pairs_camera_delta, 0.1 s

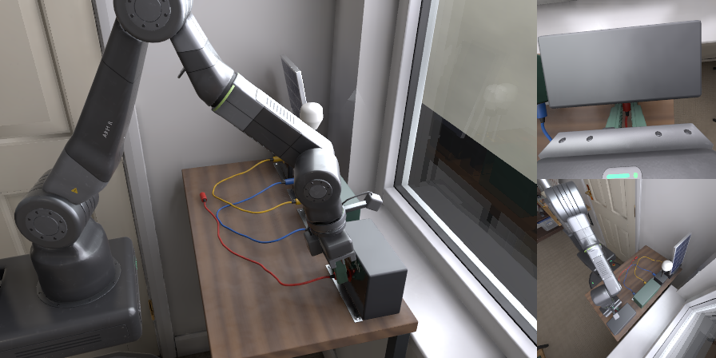R 135 179 890, 25 80 54, 23 50 -84, 13. Camera 1464, -1 -86 -51

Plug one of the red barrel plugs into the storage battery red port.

position x=+0 y=+0 z=+0 rotation rx=-0.1 ry=+0.0 rz=+0.1 grip=+17
